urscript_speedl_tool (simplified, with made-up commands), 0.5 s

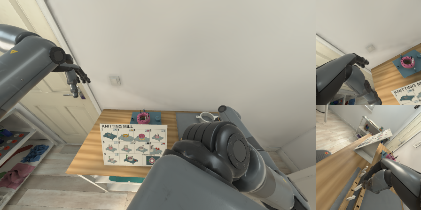R 311 639 385, 0 100 0, -100 0 5, 0, tips 24 40 123, 24 57 124, 6 44 75, -13 41 67. L -347 258 407, -1 100 0, 15 0 -99, 96, tips 17 13 122, 29 -106 123, 6 -107 125, -18 -107 121. Base. Head -58 42. Camera 1588, 0 67 74, 100 0 0

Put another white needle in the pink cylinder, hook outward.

right: speedl(in_tool([-0.056, 0.159, -0.102, 0.01, -0.01, -0.03]), a=5)
right: rq_move(254)
right: set_thumb([0.000, 0.000, 0.000])
right: set_index([0.000, 0.000, 0.000])
right: set_middle([0.000, 0.000, 0.000])
right: set_ring([0.000, 0.000, 0.000])
left: speedl(in_tool([0.000, 0.000, 0.000, 0.00, 0.00, 0.00]), a=5)
left: rq_move(0)
left: set_thumb([0.000, 0.000, 0.000])
left: set_index([0.000, 0.000, 0.000])
left: set_middle([0.000, 0.000, 0.000])
left: set_ring([0.000, 0.000, 0.000])
set_base([0.000, 0.000, 0.000])
set_head([0.00, 0.00])
